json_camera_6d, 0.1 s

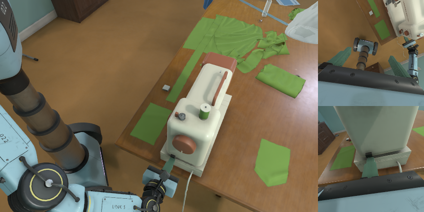R 46 202 796, 42 -47 77, 90 34 -29, 0. L -132 -351 620, 2 61 79, 32 75 -58, 110. Camera 834, -2 -61 -79
{"right": {"position": [0.046, 0.202, 0.796], "rotation": [0.124, -0.814, -0.567, 0.898, 0.335, -0.285], "gripper": 0.000}, "left": {"position": [-0.132, -0.351, 0.620], "rotation": [0.948, -0.262, 0.178, 0.316, 0.747, -0.584], "gripper": 0.110}}

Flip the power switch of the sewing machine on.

{"right": {"position": [0.046, 0.196, 0.788], "rotation": [0.124, -0.815, -0.566, 0.897, 0.336, -0.287], "gripper": 0.000}, "left": {"position": [-0.132, -0.351, 0.620], "rotation": [0.949, -0.262, 0.179, 0.316, 0.747, -0.584], "gripper": 0.110}}
